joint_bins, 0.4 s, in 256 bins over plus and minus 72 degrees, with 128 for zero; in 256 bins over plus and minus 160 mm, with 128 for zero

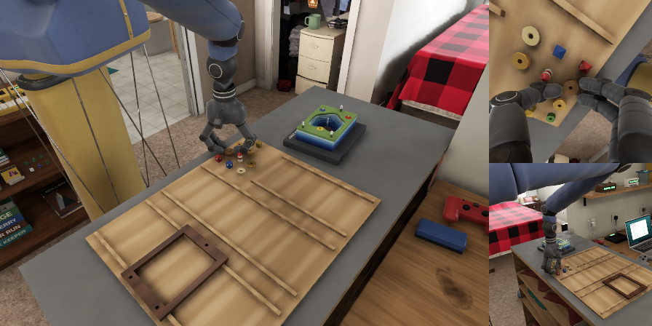R joints 98 24 -126 120 -58 -9 -7, 577 -76 879, 0 1 -100, -99 -15 0, 25, tips 0 -25 158, 15 23 160, -15 23 160. Torso joints 807. Camera 953 -728 1438, -35 69 -63, 91 42 -4

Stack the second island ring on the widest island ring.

128 128 128 128 128 128 128 28 128 129 128 128 126 128 128 126 128 128
